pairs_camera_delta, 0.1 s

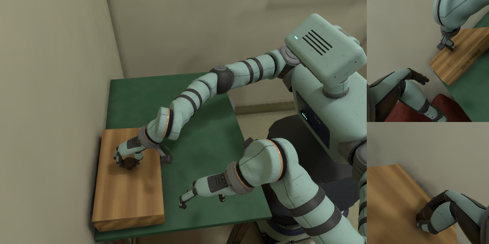R -162 124 734, -17 65 74, -98 -4 -19, 19, tips 13 21 105, 18 54 106, 4 52 105. L 46 181 573, -9 67 74, 99 -4 15, 78, tips 13 7 104, 18 -83 106, 3 -85 105. Base. Camera 723, 0 -66 -75

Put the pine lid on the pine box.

R: position x=+0 y=+0 z=+1 rotation rx=+0.3 ry=+1.1 rz=-0.9 grip=-15 thumb thumb_x=+2 thumb_y=+16 thumb_z=-4 index index_x=-1 index_y=-10 index_z=-3 middle middle_x=+0 middle_y=-3 middle_z=-1 | L: position x=+1 y=-1 z=+0 rotation rx=+0.0 ry=+0.0 rz=+0.0 grip=+1 thumb thumb_x=+0 thumb_y=+0 thumb_z=+0 index index_x=+0 index_y=-2 index_z=-1 middle middle_x=+0 middle_y=+0 middle_z=+0 | base forward=+0 left=+0 turn_left=+0.0
